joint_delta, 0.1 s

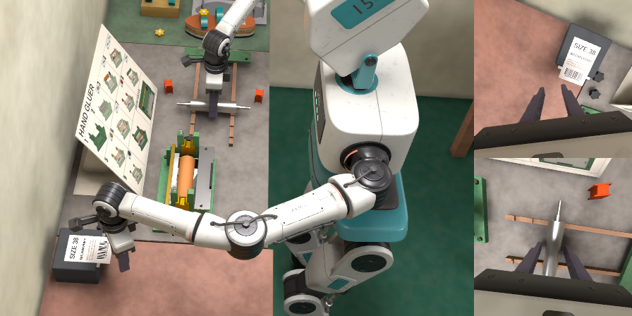R joints 103 59 -123 114 -93 68 56, 402 -285 37, 0 0 -100, -3 -100 0, 58. L joints 88 30 -86 49 -93 91 46, 618 301 116, 0 -1 -100, 46 -89 0, 43. Torso joints 357. Base. Camera 407 1136 1616, -4 -61 -79, -100 -1 5

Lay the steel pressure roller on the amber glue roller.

R500500500500500500500460 B500500500
